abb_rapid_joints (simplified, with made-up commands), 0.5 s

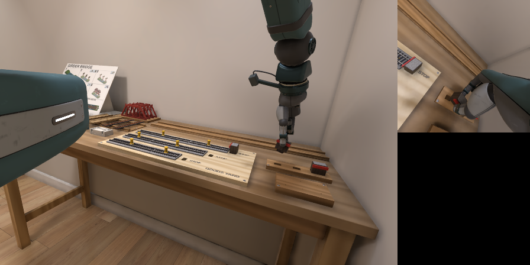R joints -38 47 86 22 -18, 547 385 85, -3 -27 -96, 58 78 -23, 11, tips 15 29 125, 15 65 126, 7 45 63. Torso joints 642. Base. Camera 280 -81 226, 6 96 -27, 100 -4 8
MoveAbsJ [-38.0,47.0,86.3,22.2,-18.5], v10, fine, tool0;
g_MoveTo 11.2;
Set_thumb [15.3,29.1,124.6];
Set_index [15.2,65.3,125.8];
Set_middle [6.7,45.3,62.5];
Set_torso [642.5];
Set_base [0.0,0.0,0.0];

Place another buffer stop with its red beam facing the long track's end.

MoveAbsJ [-40.7,46.6,85.7,32.0,2.8], v100, fine, tool0;
g_MoveTo 0.0;
Set_thumb [16.1,38.2,122.5];
Set_index [16.9,56.7,123.3];
Set_middle [6.7,45.3,62.4];
Set_base [0.1,0.0,0.0];
